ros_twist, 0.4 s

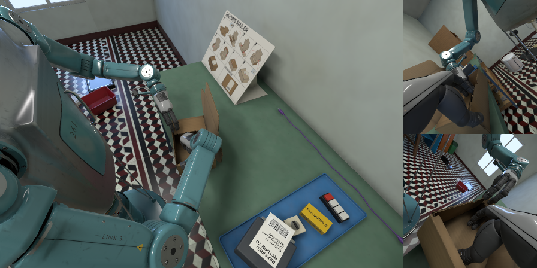R 407 -37 817, 4 2 -100, -9 100 1, 59, tips 12 11 124, 21 84 125, 4 85 125. L 378 87 871, 3 -39 -92, -9 92 -39, 52, tips 15 -14 124, 21 -81 126, 4 -82 126. Base. Camera 279 -422 1467, 26 55 -79, 89 -45 -2

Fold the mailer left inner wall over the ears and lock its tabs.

right_twist: {linear: {x: 0.000, y: 0.000, z: 0.000}, angular: {x: 0.00, y: 0.00, z: 0.00}}
right_gripper: {position: 0.061}
right_thumb: {thumb_x: 0.000, thumb_y: 0.000, thumb_z: 0.000}
right_index: {index_x: 0.000, index_y: 0.000, index_z: 0.000}
right_middle: {middle_x: 0.000, middle_y: 0.000, middle_z: 0.000}
left_twist: {linear: {x: 0.001, y: 0.005, z: -0.028}, angular: {x: 0.42, y: 0.03, z: -0.01}}
left_gripper: {position: 0.050}
left_thumb: {thumb_x: 0.000, thumb_y: 0.000, thumb_z: 0.000}
left_index: {index_x: 0.001, index_y: 0.006, index_z: 0.000}
left_middle: {middle_x: 0.000, middle_y: 0.002, middle_z: 0.000}
cmd_vel: {linear: {x: 0.000, y: 0.000}, angular: {z: 0.000}}
